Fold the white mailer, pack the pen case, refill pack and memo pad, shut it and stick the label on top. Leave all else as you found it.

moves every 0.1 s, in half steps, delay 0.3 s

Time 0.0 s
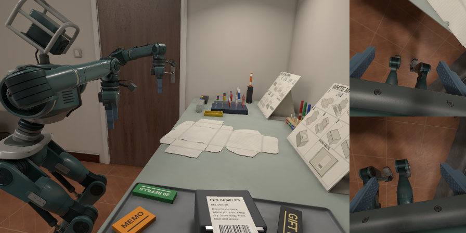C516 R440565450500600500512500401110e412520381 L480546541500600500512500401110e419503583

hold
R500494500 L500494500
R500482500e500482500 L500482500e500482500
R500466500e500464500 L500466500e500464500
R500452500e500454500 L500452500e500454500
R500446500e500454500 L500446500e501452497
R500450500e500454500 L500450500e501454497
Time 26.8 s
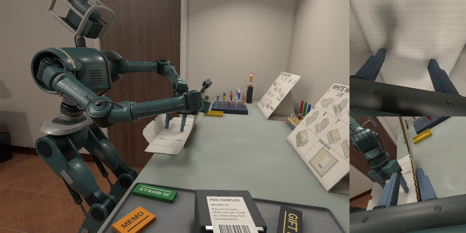C516 R523550478515530594594524477031e440544421 L500591510486596477588501453076e484517590

R486490515467494491500
R486490512470494491492
R495494506481496494500
R504498502493498497494
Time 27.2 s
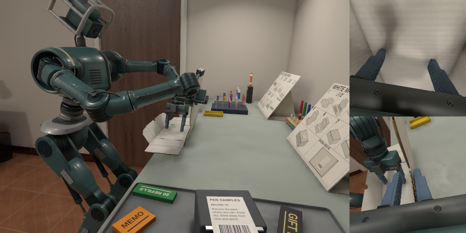C516 R519548480515551585597511476022e440538417 L500591510486596477588501453076e484517590

R509502499
R509504499501500502491
R509502499
R509504499
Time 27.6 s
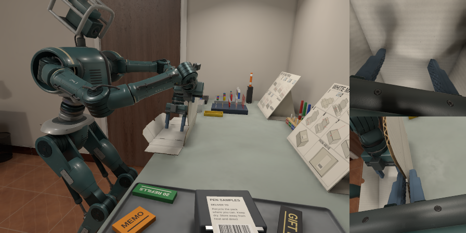C516 R518547481515558580597506477008e441535417 L500591510486596477588501453076e484517590

hold
hold
hold
R496504501501500497500 L506490527499500503500
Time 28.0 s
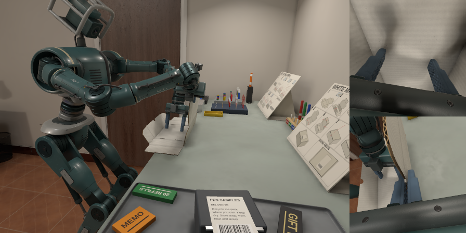C516 R520547481515558580597507477002e442535418 L500591510486596477588501453076e484517590

R488506503500500493500 L520462554496498501489
R483508504499502491500 L530452576487492502500
R482510505498502494500 L529466589480486506480
R489510502501500497500 L532480597478484510500
L532482597476484511485e452508589
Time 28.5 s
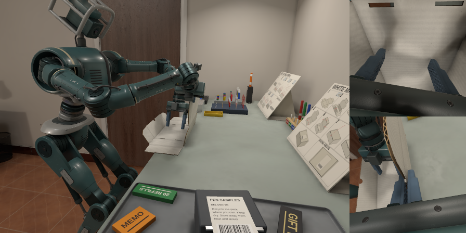C516 R519547481517558580597504477002e440536417 L502587515487596475588500453074e483515596

L532482597476484511500
R496510501500500500500 L534480596477484509485
R480512506498500489500 L533482594477484509500
R461516510494500477500 L536482592477484509482
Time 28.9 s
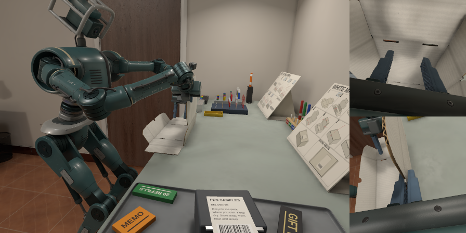C516 R516546482519558579597499477002e438537415 L509581538485589456594499465042e470517621

R449518513494500470500e443522456 L553488560475490510500
R446522513493498468500 L574494527474496508479
R450524512492498471500 L584500506474500508500
R450528512492498471500 L582500500476500507500
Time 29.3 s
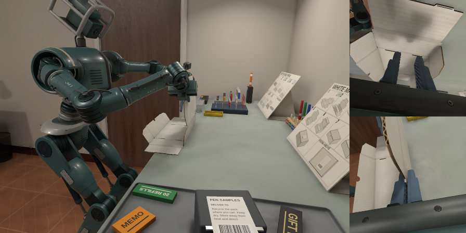C516 R511547483527557577596486476002e430540408 L517577557486578440597499476017e463521629

R452530511492498471500 L571502469482500505500
R452534511492498471500 L558504439489500502500
R455536512491498470500 L533504449496500501500
R456540511491498470500 L513504479
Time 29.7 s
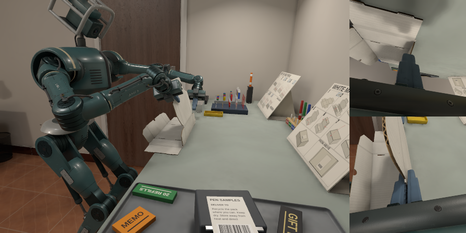C516 R500549486541553574590462478002e419544401 L533576559482564426597500476000e474527614

R458542509492500471500 L503502501500498500500
R461538510494500473500 L503502501
R473524506496500483500
R494510502
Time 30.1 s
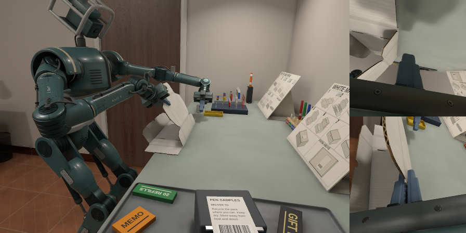C516 R491554488553546571578440481002e408547397 L539576551481562423597500476000e477529607

R517492496503500515500
R533480492505500528500
R543476488507500534500
R543478488508500533500
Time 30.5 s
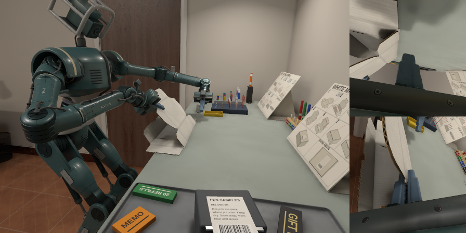C516 R487558489557542570571432482002e405548397 L539576550482561423597500476000e477529607

R545482488508502533500
R550486488508502536500
R551488487508502536500
R550492485508502536500
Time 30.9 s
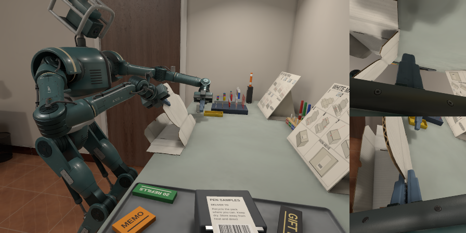C516 R495552487546550573585451480002e416545400 L539576551482562423597500477000e477529607

R550498485507502534500
R551504487508502536500
R551508487507502534500e549480537
R549510486508502533500e546478536
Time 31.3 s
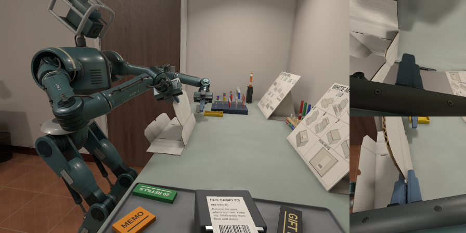C516 R505547484532556577594475478002e428541407 L539576551482562423597500477000e477529607

R530512491503502522500
R512514497500502510500
hold
hold
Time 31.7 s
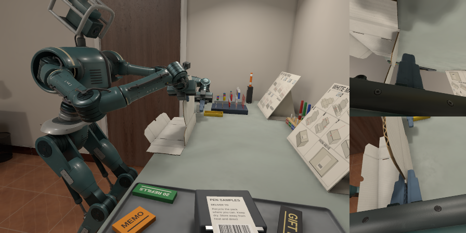C516 R515546482519557580597498477002e437536413 L539576551482562423597500477000e477529607

L500514464
R503514498 L497528432
R505514497 L483528439
R507514495498500501500 L466516472502498499500
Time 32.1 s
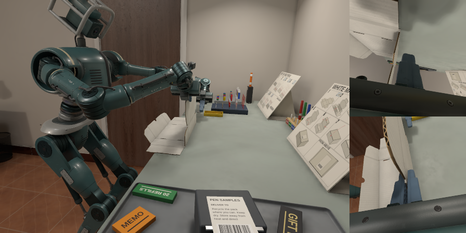C516 R516546482519557580597499477002e437536414 L539576550482562423597500477000e478529606

L448506502501492494500e465488577
L435500511502488492500
L430498497504484485500
L435500476508480480500
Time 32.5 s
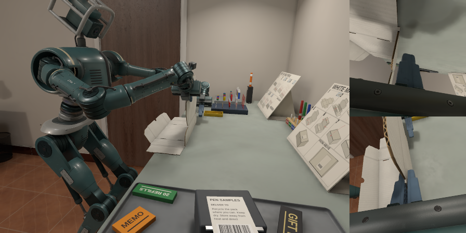C516 R516546482519557580597499477002e438536414 L534581540483562424597499477000e475530612

L445498458513478477500
L459498448517480476500
L476498446521482474500
L488500450524484474500
